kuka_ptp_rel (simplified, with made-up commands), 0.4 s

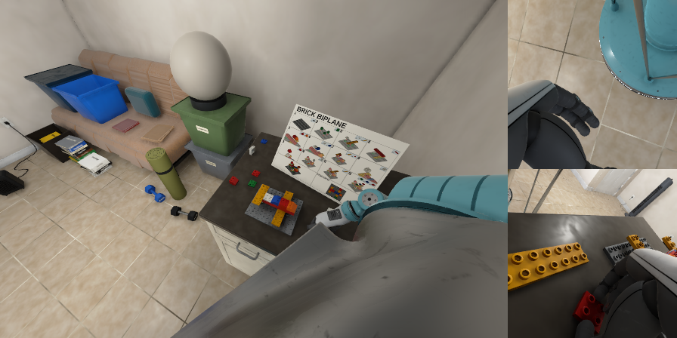R joints -46 24 32 112 78 -69 -82, 148 -384 906, 0 1 -100, 60 80 0, 15, tips 17 26 107, 17 68 108, 6 43 74. L joints -17 5 -4 28 0 -16 5, -75 280 593, -69 6 -72, -73 -3 69, 52, tips 15 -13 124, 21 -80 125, 4 -80 125. Torso joints 480. Base. Head -34 49. Camera 88 -44 1534, 54 -37 -75, -57 -82 0

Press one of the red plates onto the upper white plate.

R: PTP_REL {A1 -0.04, A2 -0.04, A3 0.00, A4 0.10, A5 -0.06, A6 0.01, A7 0.04}
R: GRIP(1.1)
R: SET_thumb({thumb_x -0.2, thumb_y 0.9, thumb_z -2.7})
R: SET_index({index_x 1.2, index_y -6.5, index_z -3.9})
R: SET_middle({middle_x 0.0, middle_y 0.0, middle_z -3.1})
L: PTP_REL {A1 0.08, A2 0.03, A3 -0.06, A4 -0.17, A5 0.15, A6 0.11, A7 -0.09}
